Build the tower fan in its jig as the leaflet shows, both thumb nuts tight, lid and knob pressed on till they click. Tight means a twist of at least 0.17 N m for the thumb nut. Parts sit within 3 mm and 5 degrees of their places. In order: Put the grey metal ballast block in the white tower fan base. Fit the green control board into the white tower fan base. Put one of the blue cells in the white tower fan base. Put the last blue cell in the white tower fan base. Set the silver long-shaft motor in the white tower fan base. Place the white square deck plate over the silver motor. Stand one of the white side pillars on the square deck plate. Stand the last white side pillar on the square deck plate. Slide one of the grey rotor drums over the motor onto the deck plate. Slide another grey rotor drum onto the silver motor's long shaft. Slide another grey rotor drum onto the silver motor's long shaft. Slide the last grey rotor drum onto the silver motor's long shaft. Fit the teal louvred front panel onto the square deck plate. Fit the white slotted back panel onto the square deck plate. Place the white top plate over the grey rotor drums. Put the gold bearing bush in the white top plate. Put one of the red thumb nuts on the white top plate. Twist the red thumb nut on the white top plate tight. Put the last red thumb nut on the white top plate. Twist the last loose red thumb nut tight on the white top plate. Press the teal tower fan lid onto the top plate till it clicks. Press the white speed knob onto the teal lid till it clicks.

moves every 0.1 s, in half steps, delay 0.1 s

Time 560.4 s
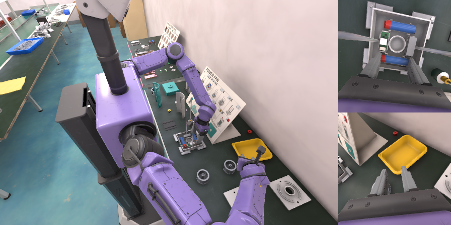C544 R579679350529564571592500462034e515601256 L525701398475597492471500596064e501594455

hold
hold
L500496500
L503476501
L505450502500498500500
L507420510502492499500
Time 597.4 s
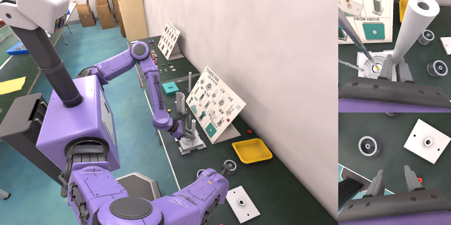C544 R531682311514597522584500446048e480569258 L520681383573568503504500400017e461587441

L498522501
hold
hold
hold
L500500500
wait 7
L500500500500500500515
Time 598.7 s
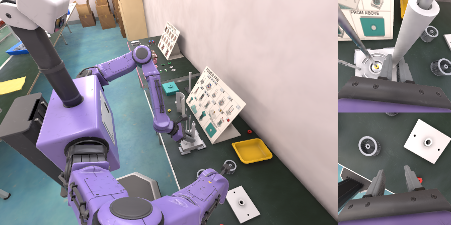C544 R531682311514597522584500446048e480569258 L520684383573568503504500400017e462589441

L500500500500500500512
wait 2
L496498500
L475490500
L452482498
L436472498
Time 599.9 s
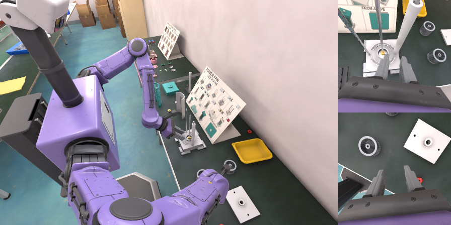C544 R531682311514597522584500446048e480569258 L504674387569573504506499400029e454578450

L437446594495484546500
L438444596493484547500
L439444598493482547500
L443446602492480545500
L453454613494478540500
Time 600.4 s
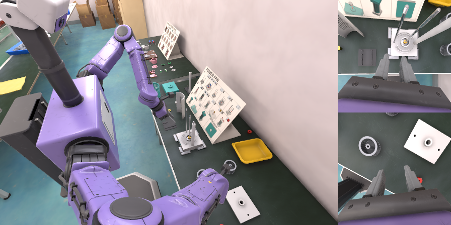C544 R531682311514597522584500446048e480569258 L491663407543590507518499402029e432571469

L467464626494476532500e394502561
L488476635495476521500e404512550
L504488640497474511500
L514496642498472505500
L518500645501472502500
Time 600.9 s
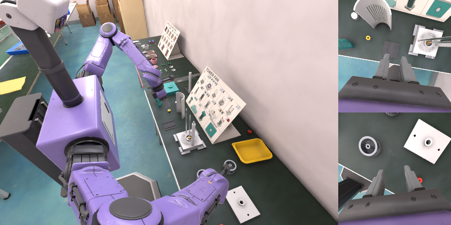C544 R531682311514597522584500446048e480569258 L487657433525596508534499406029e412574481

L520500645501472502500
L522500644503472501500
L522502644502470499500
L526508643505472497500
L537522639509472491500
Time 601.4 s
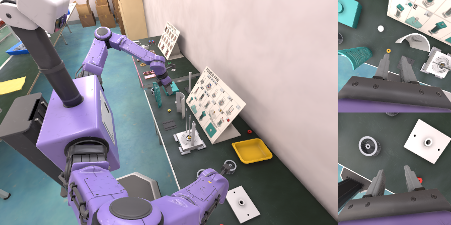C544 R531682311514597522584500446048e480569258 L491657463522597513552499415029e403580485

L551538631517474484500
L566556617524478476500
L576570605528480472500
L580578596532482467500
L583580592533482464500
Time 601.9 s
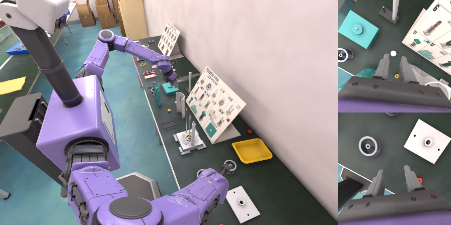C544 R531682311514597522584500446048e480569258 L502667487531590529566502425029e411584485

L583578589533484464500
L581574584531484465500
L569564570527488470500
L551550554521490475500
L530530532514496484500
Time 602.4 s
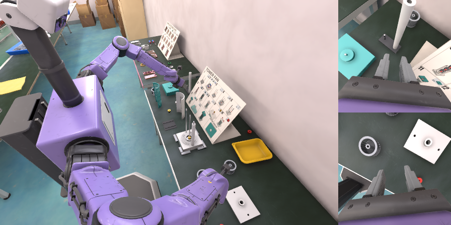C544 R531682312514597521584500446048e480569258 L519682505545573551575501433029e426594482

hold
hold
hold
hold
L504502503500500500510
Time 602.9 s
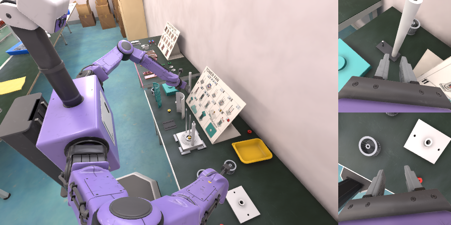C544 R531682311514597522584500446048e480569258 L521685507548568555575500434029e428596482

L514508513
L525514525
L534520534
L535522536
L528520532
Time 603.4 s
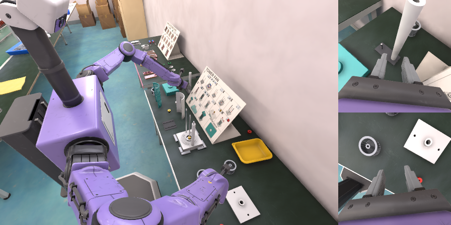C544 R531682311514597522584500446048e480569258 L525687511548568555575500434039e432600480

L520514525
L513508516
hold
hold
hold
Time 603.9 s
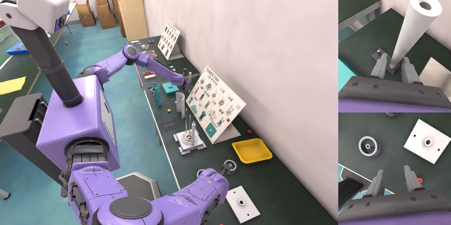C544 R531682311514597522584500446048e480569258 L529690516548568555575500434039e435603479

L500500500500500500462
hold
hold
hold
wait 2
L500476500
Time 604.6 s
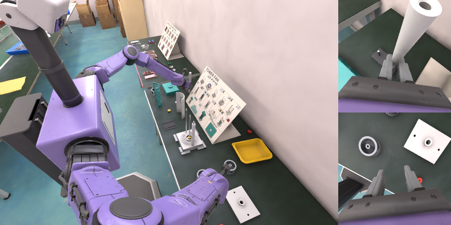C544 R531682311514597522584500446048e480569258 L529690516548568555575500434017e435603479

L499452498
L499424489500504500500
L497414472500510500500
L494408442500520500500
L490408417500528500500
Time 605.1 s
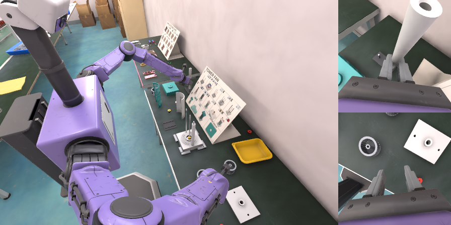C544 R531682312514597522584500446048e480569258 L529676512551568553572500431017e429594481

L488408400500534500500
L487410394498538501500
L488410391498540501500
L489410388498540501500
L489410388500540500500
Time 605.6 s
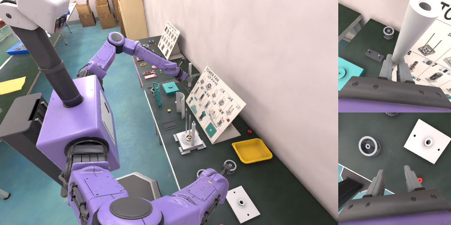C544 R531682312514597522584500446048e480569258 L526657490563568538552500414017e417584484

L488410387500538500500
L486412388500538500500
L485414386500540500500
L485422381500542500500
L484432375498546501500
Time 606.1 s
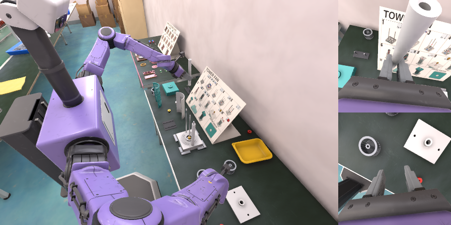C544 R531682311514597522584500446048e480569258 L523639467571568520526501403017e409577483

L482450367498548501500
L480464364498548501500
L479478362500548500500
L478482360500550500500
L478486360500550500500
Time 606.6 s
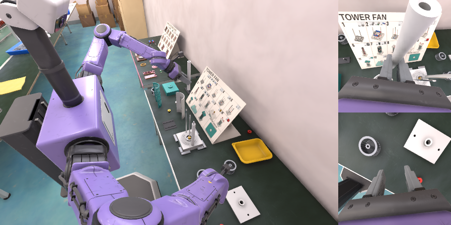C544 R531682311514597522584500446048e480569258 L519632439573568495493501400017e408573482

L478488360498550501500
L478488360497550499500
L476492365497548499500
L480508389497540499500
L485522420498528501500
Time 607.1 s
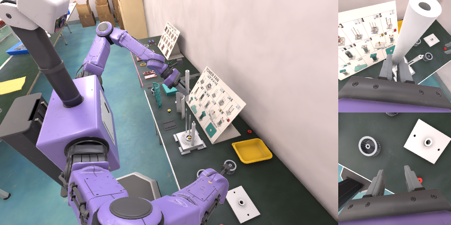C544 R531682311514597522584500446048e480569258 L514630412567568471460501408017e414571478

L492526455498516501500
hold
L499506494
hold
hold
hold
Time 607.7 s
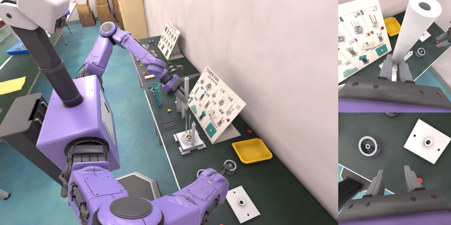C544 R531682311514597522584500446048e480569258 L513633406565568466454500411017e417571477

L500508500
L498518501e505498497
L498522501
L498520501
hold
hold
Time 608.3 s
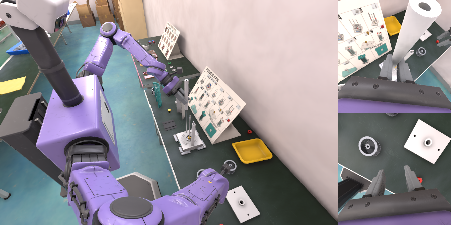C544 R531682311514597522584500446048e480569258 L513636406565568466454500411017e418571477

hold
hold
L500524500
L500550500
L500578500
L500588500
